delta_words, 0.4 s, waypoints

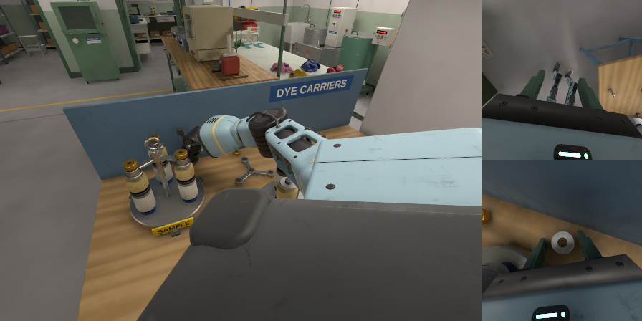R -246 558 688, -46 82 35, 61 0 80, 59. L -386 260 -191, 0 100 0, 11 1 99, 64. Base. Head -66 38. Camera 577, 0 61 79, 100 0 0

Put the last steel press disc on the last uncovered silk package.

R right 0 tipnear 1 close 40 L right 0 B500500500
